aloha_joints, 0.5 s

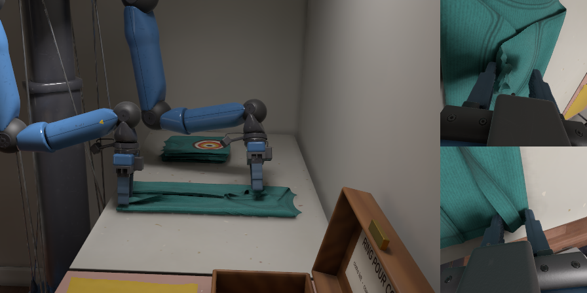R joints -55 -1 109 -15 -108 -1, 316 32 30, 19 -15 -97, 76 -60 24, 34. L joints 34 1 103 29 -91 22, 478 359 42, 44 -28 -85, 67 -53 52, 50. Torso joints 687. Base. Camera 1401 -462 580, -76 57 -32, 59 81 2
[0.602, 0.026, 1.798, 0.500, -1.582, 0.386, 0.53, -0.968, -0.023, 1.897, -0.258, -1.885, -0.011, 0.36, 0.687, 0.000, 0.000, 0.000]

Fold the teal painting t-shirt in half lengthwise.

[0.481, 0.075, 1.787, 0.297, -1.669, 0.487, 0.53, -0.905, -0.025, 1.908, -0.163, -1.881, -0.045, 0.36, 0.687, 0.000, 0.000, 0.000]
